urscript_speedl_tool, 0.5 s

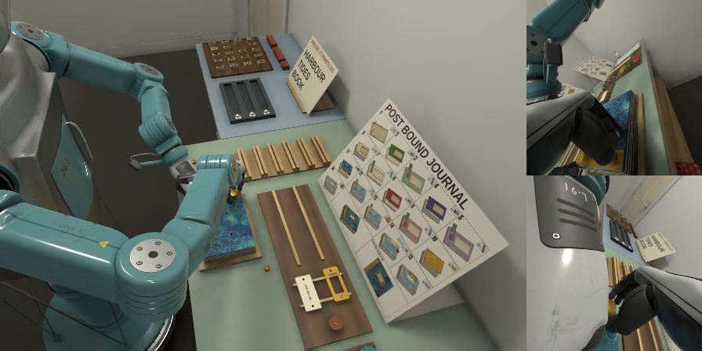R -75 723 588, 0 100 -1, 27 1 96, 32, tips 15 23 124, 21 70 125, 4 70 125. L -153 727 531, 18 97 -18, -68 25 69, 0, tips 21 -44 80, 17 -47 124, 6 -44 75. Base. Camera 781, 0 74 67, 100 -1 0

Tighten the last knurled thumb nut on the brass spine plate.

speedl(in_tool([0.001, 0.001, -0.007, 0.19, -0.15, -1.68]), a=5) # right
rq_move(171) # right
set_thumb([0.000, 0.000, 0.000]) # right
set_index([0.000, 0.000, 0.000]) # right
set_middle([0.000, 0.000, 0.000]) # right
speedl(in_tool([0.000, 0.000, 0.000, 0.00, 0.00, 0.00]), a=5) # left
rq_move(255) # left
set_thumb([0.000, 0.000, 0.000]) # left
set_index([0.000, 0.000, 0.000]) # left
set_middle([0.000, 0.000, 0.000]) # left
set_base([0.000, 0.000, 0.000])
